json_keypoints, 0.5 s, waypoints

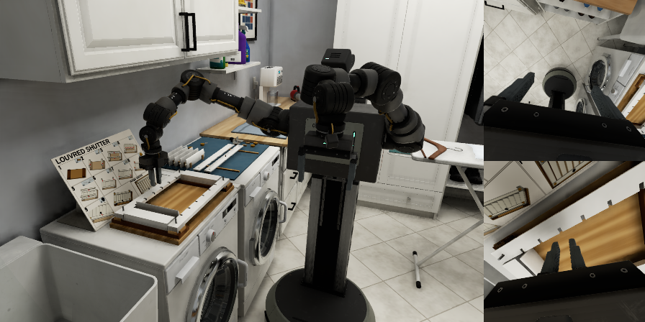R 397 -648 108, 1 0 -100, -97 25 -1, 20. L 605 59 336, 0 0 -100, 0 -100 0, 110. Base. Camera 1396 181 692, -85 -38 -37, -41 91 0
{"right": {"points": [395.7, -647.9, 228.3, 415.9, -653.1, 108.5, 377.5, -643.2, 108.1]}, "left": {"points": [605.4, 59.0, 455.6, 605.2, -5.9, 335.6, 605.2, 124.1, 335.6]}, "base": [0.0, 0.0, 0.000]}

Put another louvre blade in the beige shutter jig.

{"right": {"points": [213.4, -737.8, 226.6, 229.2, -752.6, 106.7, 197.9, -723.8, 106.6]}, "left": {"points": [605.1, 59.4, 455.7, 605.1, -5.6, 335.7, 605.1, 124.4, 335.7]}}
